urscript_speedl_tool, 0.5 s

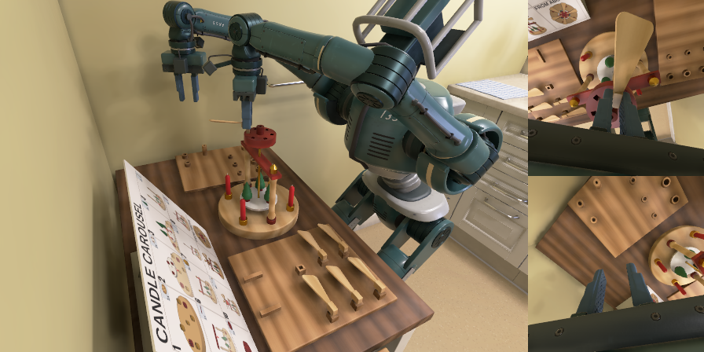R -210 295 849, 0 100 0, 100 0 -9, 30. L -35 304 695, 0 100 0, 9 0 100, 11. Base. Camera 1388, 1 55 83, 100 -2 0

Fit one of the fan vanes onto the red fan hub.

speedl(in_tool([0.000, 0.000, 0.000, 0.00, 0.00, 0.00]), a=5) # right
rq_move(186) # right
speedl(in_tool([0.000, 0.000, 0.019, 0.00, 0.00, 0.00]), a=5) # left
rq_move(238) # left
set_base([0.000, 0.000, 0.000])
